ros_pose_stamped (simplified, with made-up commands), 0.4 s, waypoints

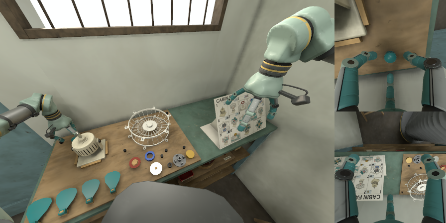R 448 -230 327, 0 0 -100, 0 100 0, 142, tips 0 -82 147, 71 41 147, -71 41 147. L 441 626 64, 0 0 -100, -77 64 1, 68, tips 0 42 147, 36 -21 147, -36 -21 147. Base. Camera 110 13 593, 76 10 -64, 13 -99 0
right_pose: {position: {x: 0.4480, y: -0.2300, z: 0.3272}, orientation: {x: 0.000, y: -1.000, z: 0.000, w: 0.001}}
right_gripper: {position: 0.1421}
right_thumb: {thumb_x: 0.0000, thumb_y: -0.0818, thumb_z: 0.1467}
right_index: {index_x: 0.0707, index_y: 0.0408, index_z: 0.1467}
right_middle: {middle_x: -0.0707, middle_y: 0.0408, middle_z: 0.1467}
left_pose: {position: {x: 0.4409, y: 0.6256, z: 0.0639}, orientation: {x: 0.425, y: -0.905, z: -0.003, w: 0.001}}
left_gripper: {position: 0.0678}
left_thumb: {thumb_x: 0.0000, thumb_y: 0.0422, thumb_z: 0.1468}
left_index: {index_x: 0.0362, index_y: -0.0210, index_z: 0.1469}
left_middle: {middle_x: -0.0362, middle_y: -0.0209, middle_z: 0.1469}
base: {forward: 0.0000, left: 0.0000, turn_left: 0.000}

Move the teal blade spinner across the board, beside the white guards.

right_pose: {position: {x: 0.4479, y: -0.2297, z: 0.3274}, orientation: {x: 0.000, y: -1.000, z: 0.000, w: 0.000}}
left_pose: {position: {x: 0.4423, y: 0.6268, z: 0.0302}, orientation: {x: 0.425, y: -0.905, z: -0.001, w: -0.002}}
left_gripper: {position: 0.0371}
left_thumb: {thumb_x: 0.0000, thumb_y: 0.0244, thumb_z: 0.1469}
left_index: {index_x: 0.0218, index_y: -0.0122, index_z: 0.1470}
left_middle: {middle_x: -0.0218, middle_y: -0.0121, middle_z: 0.1470}
base: {forward: 0.0001, left: -0.0001, turn_left: -0.001}
